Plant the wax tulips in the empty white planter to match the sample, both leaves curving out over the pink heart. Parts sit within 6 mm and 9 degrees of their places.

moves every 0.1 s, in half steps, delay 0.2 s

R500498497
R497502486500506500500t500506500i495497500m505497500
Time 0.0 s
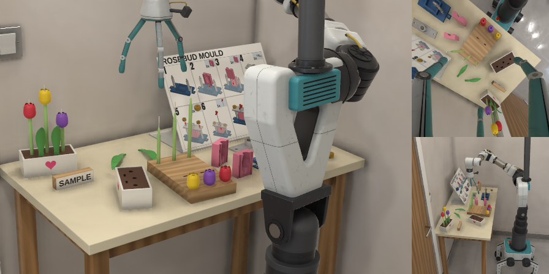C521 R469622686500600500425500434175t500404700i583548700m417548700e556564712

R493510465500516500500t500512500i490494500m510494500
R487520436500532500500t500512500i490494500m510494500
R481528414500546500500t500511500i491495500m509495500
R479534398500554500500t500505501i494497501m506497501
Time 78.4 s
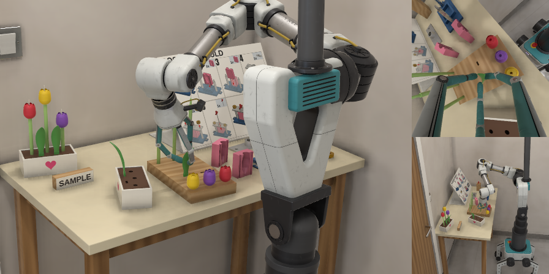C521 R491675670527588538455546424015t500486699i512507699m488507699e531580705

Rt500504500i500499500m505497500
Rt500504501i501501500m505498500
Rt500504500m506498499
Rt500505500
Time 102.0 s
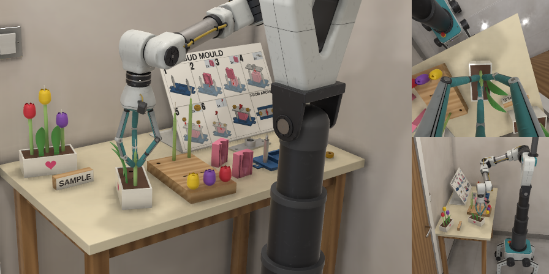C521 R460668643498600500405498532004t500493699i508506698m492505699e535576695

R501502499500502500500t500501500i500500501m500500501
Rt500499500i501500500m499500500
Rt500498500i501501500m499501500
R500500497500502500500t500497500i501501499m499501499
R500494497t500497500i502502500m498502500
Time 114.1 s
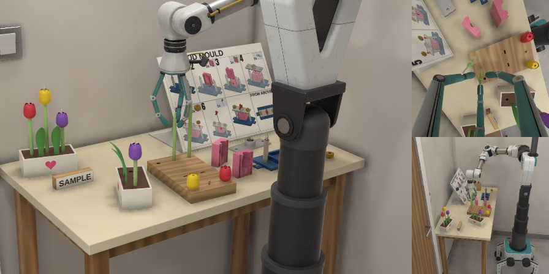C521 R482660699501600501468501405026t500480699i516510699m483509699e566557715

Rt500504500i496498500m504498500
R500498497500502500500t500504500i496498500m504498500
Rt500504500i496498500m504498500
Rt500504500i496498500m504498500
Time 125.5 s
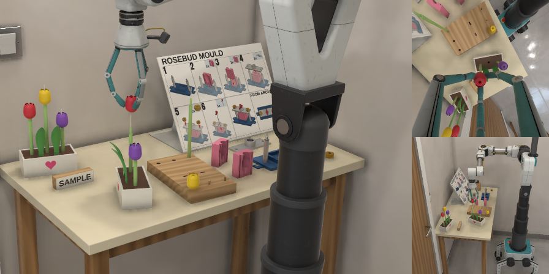C521 R455636664500600500454500411025t500480698i516510699m484510699e536546704

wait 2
R497502494
R494504494
R494508494
R496510496
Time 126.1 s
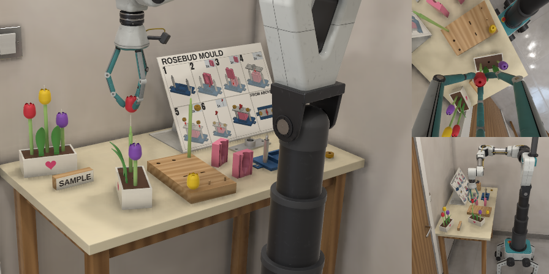C521 R455636664499600500454500411025t500480698i516510699m484510699e537546704

R499514496
R500518497
R500528497
R500536497
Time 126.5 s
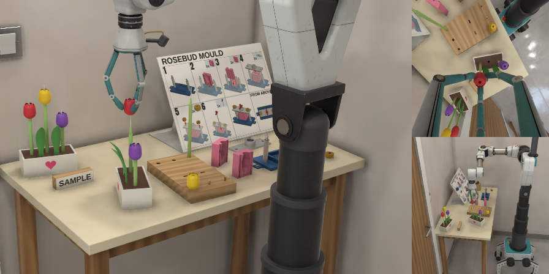C521 R455638664499600500454500411025t500480698i516510699m484510699e536547704

R500542497
R501546499
R500544500
R499538499
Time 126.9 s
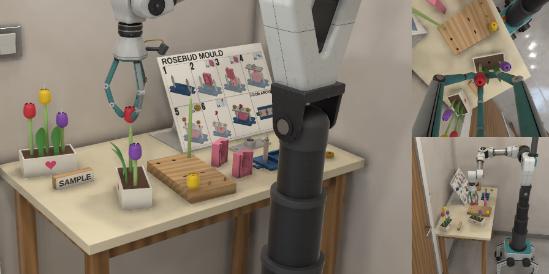C521 R455644664499600500454500411025t500480698i516510699m484510699e535551703

R500524497
hold
hold
Rt500506498i489493496m510493496
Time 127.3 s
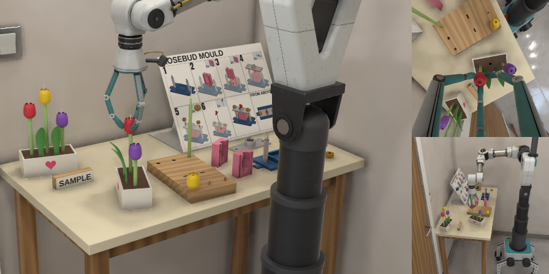C521 R454651664500600500454500411025t500480698i516510699m484510699e535555702

hold
hold
Rt500504499i495497498m505497498
R500500497501502499500t500501500i500501500m500501500
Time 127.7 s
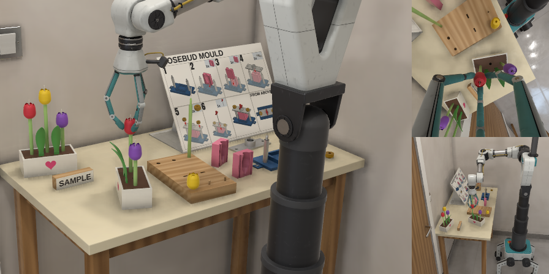C521 R455651664499600500454500411025t500479698i516509699m484509698e535555702

Rt500499500i501501500m499501500
Ri501501500m499501500
R500500497500502500500t500498500i502501500m498501500
R500494497t500497500i502501500m498501500
R503468500500498500500t500495500i506503500m495503500
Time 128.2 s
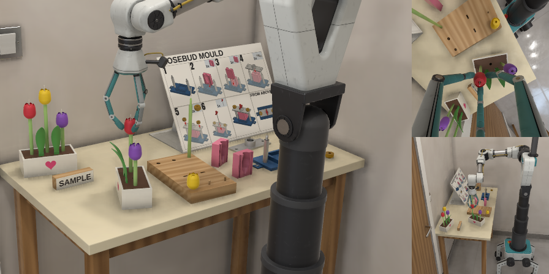C521 R455651664500600501453500412029t500478699i517510699m482510699e535555702

R510442507500492500500t500496501m496502501
R531432531500480500500m497502501
R558438558500470500500e570454543
R577448579500462500500i501500501e591454550
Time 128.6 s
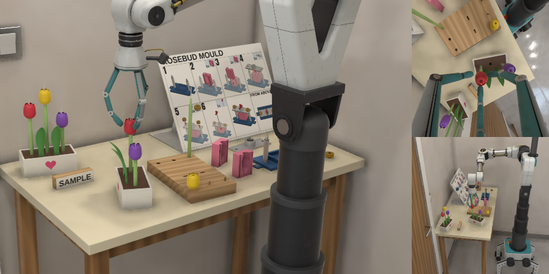C521 R455648665500600500454500411040t500473699i523513699m478513699e536553703

R585450587500458500500m499500500
R585454587500456497500
R585452587500456497500
R584452586501456499500
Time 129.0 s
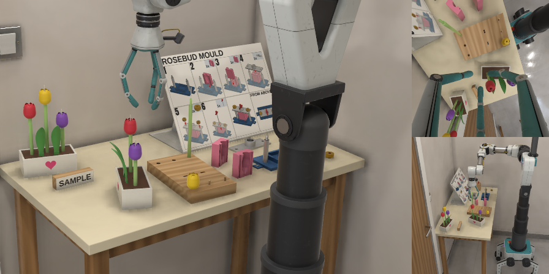C521 R466638677499600500473500404042t500473700i524514700m476514700e550545711

R585454587501456499500e610468525
R585456587501456499500
R580464581500460497500
R558498560500470497500
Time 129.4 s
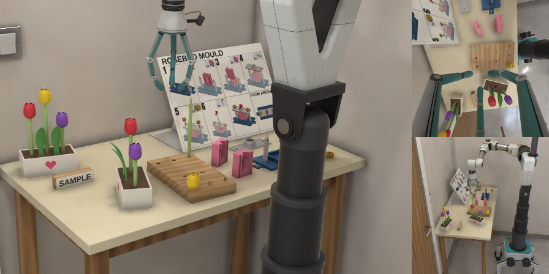C521 R481630692499600500499500400043t500473700i524514700m476514700e568540717

R536530535500482500500
R516536513
hold
R500504497501498499500
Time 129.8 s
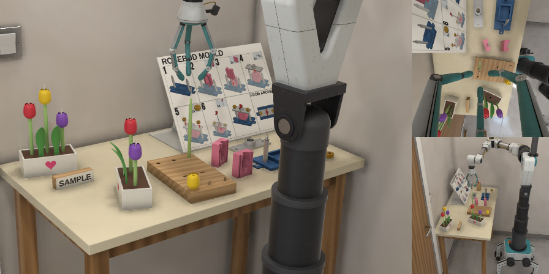C521 R493628704500600500519500402043t500473700i524514700m476514700e581539718

hold
hold
hold
R496522496t500505500i495497500m505498500
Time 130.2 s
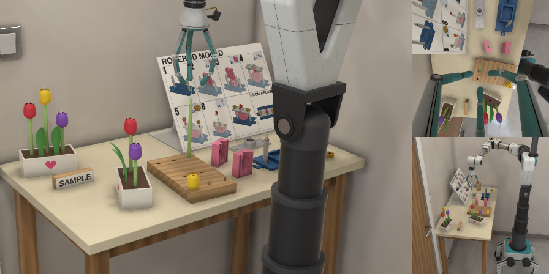C521 R493631705500600500520500402043t500473700i524514700m476514700e582540718

R493548496
R493572496t500501500i499500500m501500500e484530499
R497580497t500505499i493496498m506496498e486536497
R500576497t500501500i499500500m501499500
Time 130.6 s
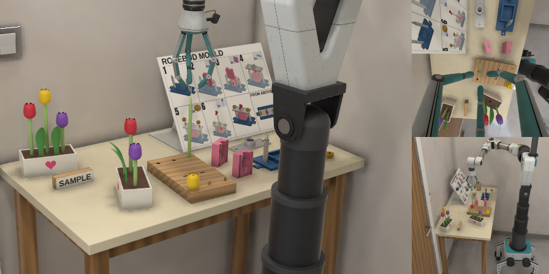C521 R493635705500600500520500402034t500477700i521512700m479512700e581542718

R501568496t500501500
R501544496
R500522497
hold
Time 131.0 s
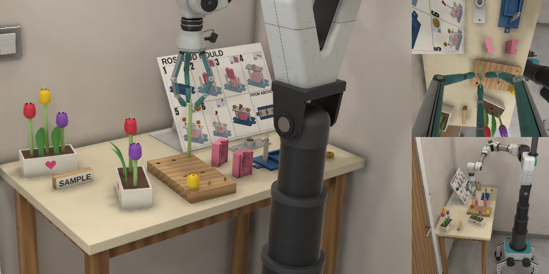C521 R492648705501600500520500402030t500478699i518511700m482511699e578548718

hold
hold
R500496497501502499500t500502500i497498500m502499500
Rt500505500i495497500m504497500
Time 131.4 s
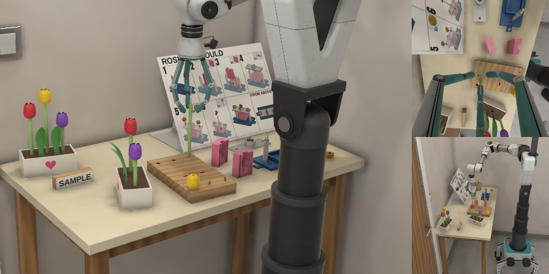C521 R492651705500600500520500402031t500478699i519511700m481511699e578550718

hold
R500498497500502500500t500504500i495497500m504498500
Rt500504500i495497500m504498500
Rt500504500i495497500m504498500
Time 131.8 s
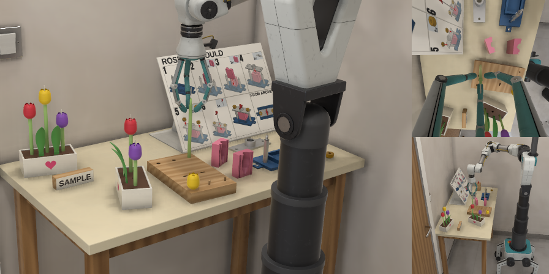C521 R492651705501600501519501402021t500483699i514508700m485508699e578549718

R500498497500502500500t500504500i496497500m504498500
Rt500504500i497498500m504498500
Rt500502500i497498499m503499499
Rt500506498i490495496m509495497
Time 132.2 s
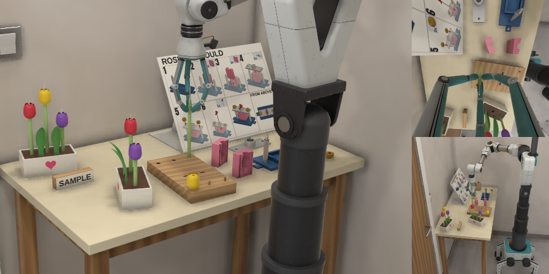C521 R492651705501600500518500402009t500488699i508505700m490506699e578550718

Rt500511496i484491493m515491494
Rt500513495i483490493m516490493
R499484496500498500500i484491493
R499460496500496500500
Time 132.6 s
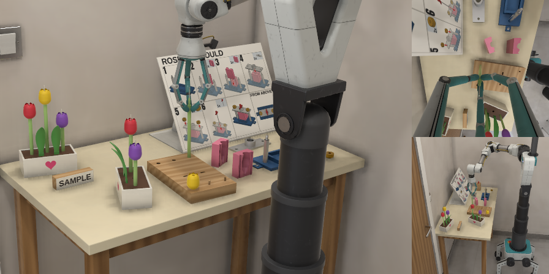C521 R492651705501600500518500402005t500490699i506503699m492505699e578550718

R499436496t500507497i490495495m511493495
R497424492501500501500i490495496
R489430477500508500500
R471442455500520500500e473470499
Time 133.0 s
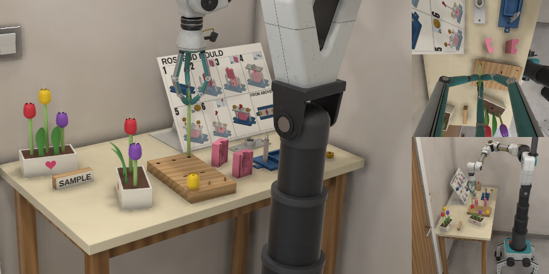C521 R492645705500600500520500402005t500490698i506503699m491505699e579547718

R454460430500532500500
R441476408500542500500
R434486396500548500500
R430490389500552500500
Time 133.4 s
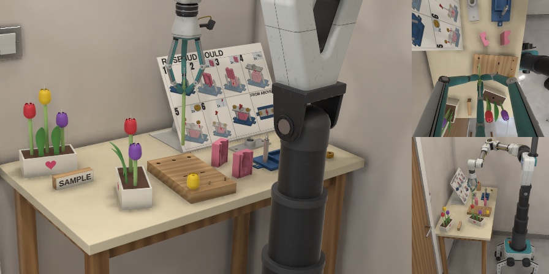C521 R487636697500600501507501400005t500490698i506503699m491505699e575542718

R428492387500554500500
R427494389499554501500e406508470
R430494389499554501500e408506465
R430494389499552501500e408508460
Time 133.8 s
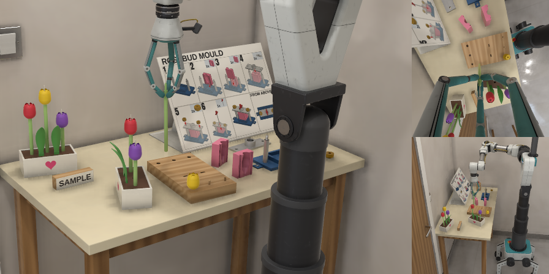C521 R475634679500600501476501403005t500490698i506503699m491505699e559543715

R434496396499550501500e415510458
R441500408499544501500
R456514431500534503500
R476532456
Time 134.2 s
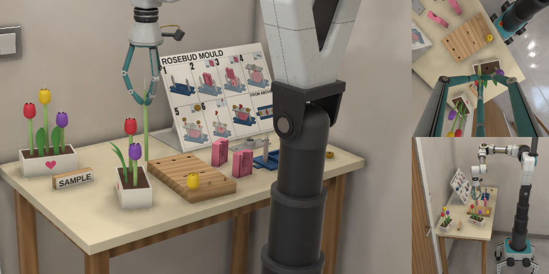C521 R463634661500600500448500415005t500490698i506503699m491505699e542544707

R489536480
R499526493500502500500t500508498m511492495
hold
hold
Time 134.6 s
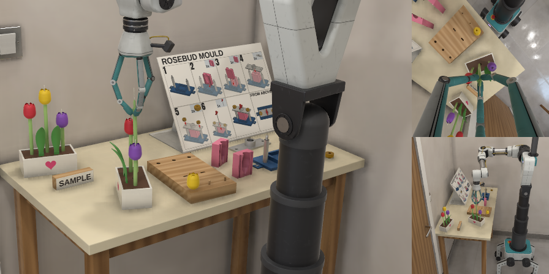C521 R458639654499600500439500421005t500490698i506503699m491505699e535548703

hold
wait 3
R496502496
R494504494
R494508494
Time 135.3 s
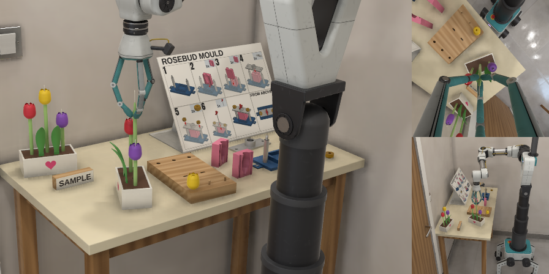C521 R459639654499600500438500421005t500490699i506503699m491504699e535549703

R496508496
R500510497
R500508497
R500508497
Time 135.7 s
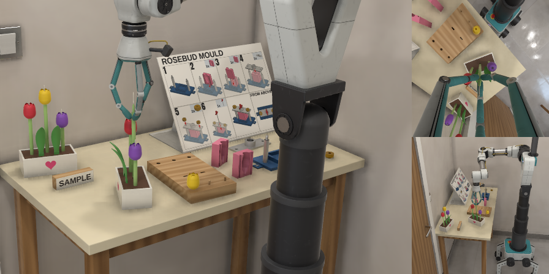C521 R458641654499600500438500421005t500490699i506503699m491504699e534550702

R500508497
hold
hold
R500500497
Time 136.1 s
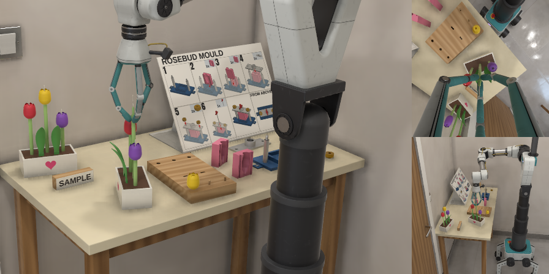C521 R458642654499600500438500421005t500490699i506503699m491504699e534551702

hold
hold
R501512496
R503528497501500501500
R506540497
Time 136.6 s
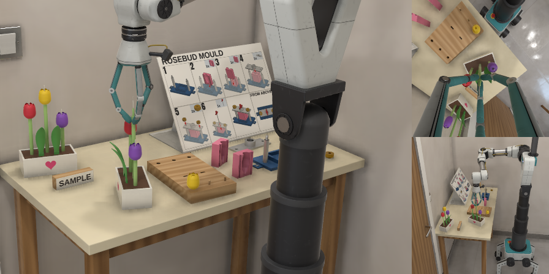C521 R458643654499600500438500421005t500490699i506503699m491504699e534551702

R504538499500500503500
R503526497
hold
hold
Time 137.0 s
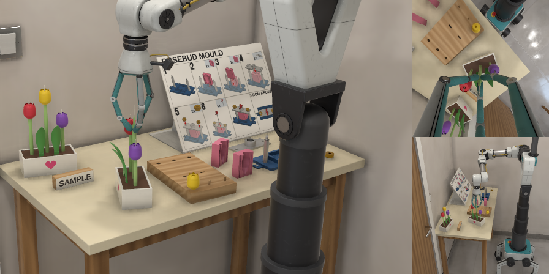C521 R458649654499600500438499421005t500490699i506503699m491504699e534555701

Rt500510496i488494495m513491494
Rt500512496i486493494m515490493
Ri485492494m516489493
Rt500506498i493496497m508494497
R500502497500502500500t500499500i501500500m500500501
Rt500499500i501501500m499500500
Rt500498500i501501500m499501500
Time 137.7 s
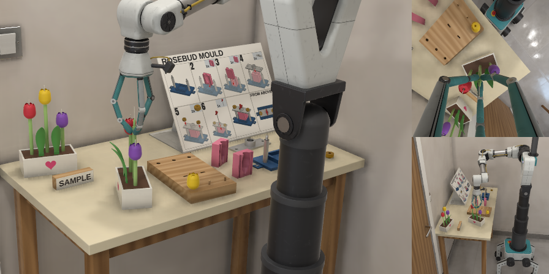C521 R458650654498600500438499421004t500490699i506503699m491505699e535556702

R500500497500502500500t500498500i502501500m499501499
Rt500497500i502501500m498501500
R500480497t500492500i509506500m493504500
R500450497500498500500t500486500i514508500m488507500e501468507
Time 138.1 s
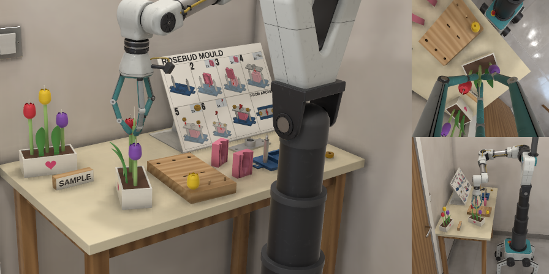C521 R458651654498600500438499422009t500488699i508504699m490506699e535556702

R500418497i513508500m489507500e501448510
R504398496
R524396496
R555404495501500499500t500499500
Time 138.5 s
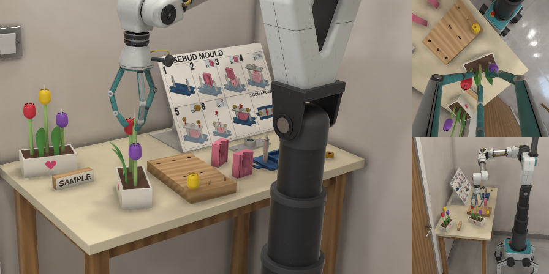C521 R458644654498600500438499422037t500474699i521512699m478512699e535552703

R590428497t500499501
R616460496
R630496496500500497500
R630526496e587514535
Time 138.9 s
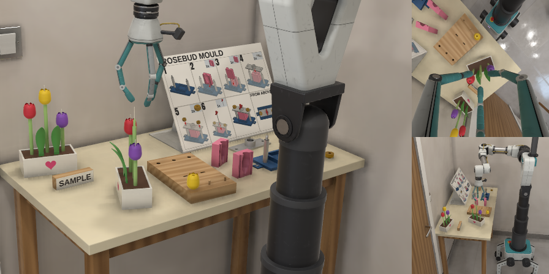C521 R466628653497600501438499422043t500472699i524514699m476514699e541543707

R610560496e577530528
R581592495
R549616495500500497500
R530630496
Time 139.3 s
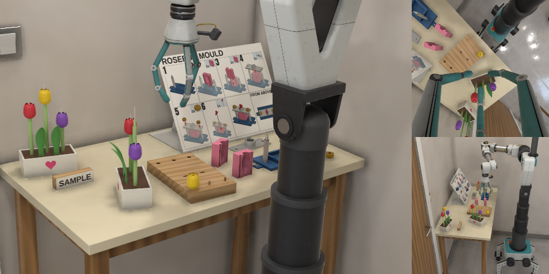C521 R488631653498600501438499422043t500472700i524514699m476514699e556544713

R518634496500500497500
R516636496
R511626497
R508608497e507560487
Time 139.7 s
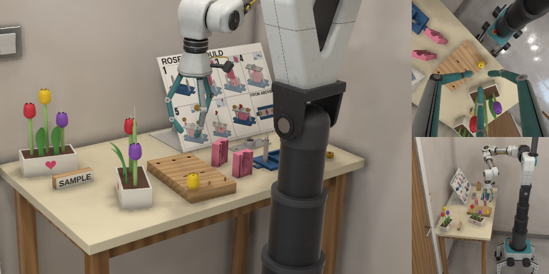C521 R495652653500600500438500422043t500472700i524514699m476514699e560557713

R504578499
R503542497
hold
R500502497
